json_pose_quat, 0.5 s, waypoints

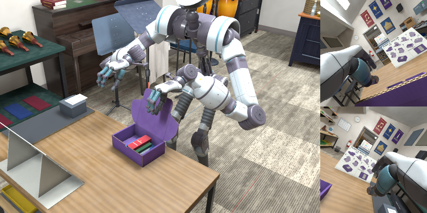R 693 -136 1068, 57 -7 -82, 81 -12 57, 58, tips 21 19 154, 30 97 155, 6 97 155. L 717 194 1062, 56 -2 -83, -82 3 -56, 28, tips 22 -34 153, 30 -82 155, 6 -82 155. Base. Camera 1689 969 1841, -68 -52 -52, -62 79 2
{"right": {"position": [0.693, -0.136, 1.068], "rotation": [0.221, 0.720, 0.627, 0.201], "gripper": 0.058, "thumb": [0.021, 0.019, 0.154], "index": [0.030, 0.097, 0.155], "middle": [0.006, 0.097, 0.155]}, "left": {"position": [0.717, 0.194, 1.062], "rotation": [0.207, -0.664, 0.687, -0.211], "gripper": 0.028, "thumb": [0.022, -0.034, 0.153], "index": [0.030, -0.082, 0.155], "middle": [0.006, -0.082, 0.155]}, "base": [0.000, 0.000, 0.000]}

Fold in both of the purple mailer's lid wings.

{"right": {"position": [0.694, -0.136, 1.068], "index": [0.030, 0.098, 0.155]}, "left": {"position": [0.717, 0.195, 1.062], "thumb": [0.022, -0.033, 0.153]}, "base": [-0.051, 0.079, -0.037]}
